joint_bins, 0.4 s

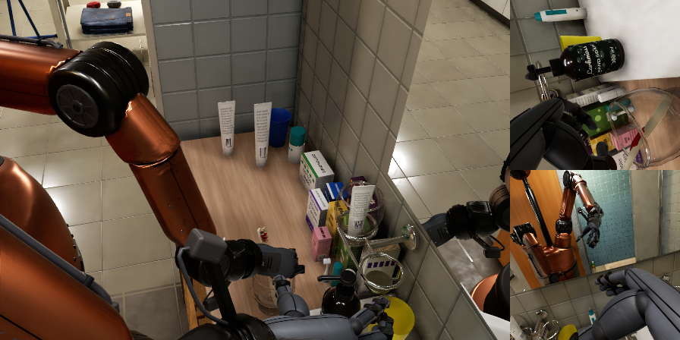R joints 27 15 -10 119 -82 -41 106, 496 -319 467, 44 76 -49, 86 -51 -1, 81, tips 13 -10 103, 18 89 104, 3 90 105, -11 90 102. L joints -36 89 -15 84 66 -48 -83, 553 -13 134, 32 67 -67, -90 44 1, 11, tips 14 -22 89, 15 -54 90, 5 -36 60, -8 -34 54. Torso joints 369. Camera 355 -568 860, 19 74 -65, 97 -24 1

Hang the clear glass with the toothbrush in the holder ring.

128 128 128 128 128 128 128 255 128 128 128 128 128 128 128 128 128 128 128 128 119 117 132 136 139 125 119 38 128 130 130 128 124 130 128 128 130 128 128 130 128
